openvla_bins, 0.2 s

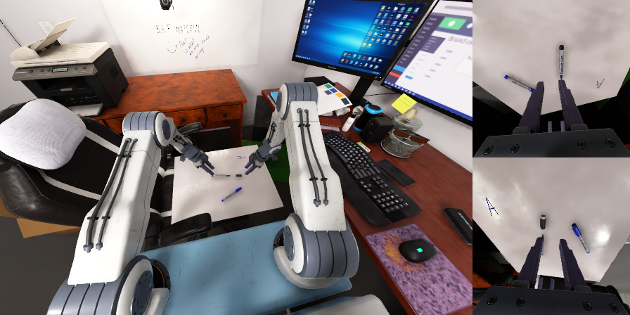R 60 69 878, -40 52 75, 1 83 -56, 29. L -136 72 877, 41 54 74, -1 -80 59, 26. Camera 1361, 0 -66 -75

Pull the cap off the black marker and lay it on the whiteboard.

done
